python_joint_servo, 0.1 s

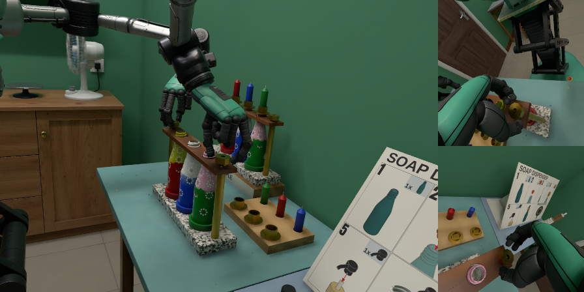R joints 118 28 -120 107 75 -89 127, 495 -132 216, 0 -1 -100, 63 -78 1, 38, tips 15 20 124, 24 73 125, 6 72 125, -10 40 60, -22 40 54. L joints 100 33 -102 70 133 -91 -104, 488 137 216, 1 1 -100, 74 67 2, 37, tips 15 -20 124, 24 -73 125, 7 -72 125, -10 -41 59, -22 -40 54. Torso joints 292. Base. Camera 184 -679 435, 46 83 -31, 89 -45 9
right.servo_j([2.064, 0.489, -2.096, 1.859, 1.308, -1.558, 2.220])
right.gripper.move(0.038)
right.move_thumb(0.015, 0.020, 0.124)
right.move_index(0.024, 0.073, 0.125)
right.move_middle(0.006, 0.072, 0.125)
right.move_ring(-0.010, 0.040, 0.060)
right.move_little(-0.022, 0.040, 0.054)
left.servo_j([1.740, 0.584, -1.789, 1.219, 2.315, -1.592, -1.816])
left.gripper.move(0.037)
left.move_thumb(0.015, -0.020, 0.124)
left.move_index(0.024, -0.073, 0.125)
left.move_middle(0.007, -0.072, 0.125)
left.move_ring(-0.010, -0.041, 0.059)
left.move_little(-0.022, -0.040, 0.054)
torso.move(0.292)
base.move(0.000, 0.000, 0.000)

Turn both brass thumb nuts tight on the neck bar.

right.servo_j([2.119, 0.652, -2.146, 2.019, 1.136, -1.295, 1.855])
right.gripper.move(0.039)
right.move_middle(0.006, 0.073, 0.125)
right.move_ring(-0.010, 0.040, 0.062)
right.move_little(-0.021, 0.040, 0.058)
left.servo_j([1.779, 0.772, -1.824, 1.447, 2.323, -1.264, -1.406])
left.gripper.move(0.039)
left.move_thumb(0.016, -0.019, 0.124)
left.move_middle(0.006, -0.073, 0.125)
left.move_ring(-0.010, -0.040, 0.063)
left.move_little(-0.022, -0.040, 0.057)
